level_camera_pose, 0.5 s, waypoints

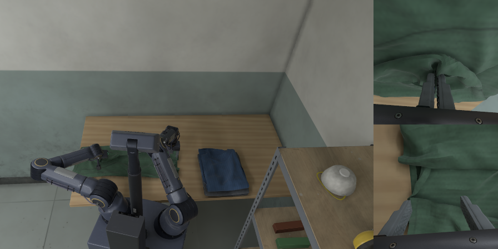R 16 1541 1285, 0 100 0, -99 0 -13, 75. L -429 1568 1273, -7 85 52, -99 0 -13, 4. Base. Camera 1603, 6 70 72, 100 -8 0
R504885571500600500401500487075 L393892568493585552401500487004 B500500500

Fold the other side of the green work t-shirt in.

L393892568493585552401500487007
